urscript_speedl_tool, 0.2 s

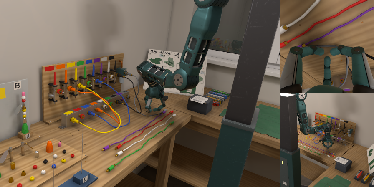R 114 527 1268, -5 100 8, -100 -4 -5, 19, tips 0 -18 136, 15 9 136, -15 9 136. Base. Camera 1403, 3 32 95, 99 -10 0

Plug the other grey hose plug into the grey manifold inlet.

speedl(in_tool([0.026, -0.014, 0.006, -0.02, -0.01, 0.03]), a=5)
rq_move(222)
set_thumb([0.000, 0.000, 0.000])
set_index([0.000, 0.000, 0.000])
set_middle([0.000, 0.000, 0.000])
set_base([0.000, 0.000, 0.00])
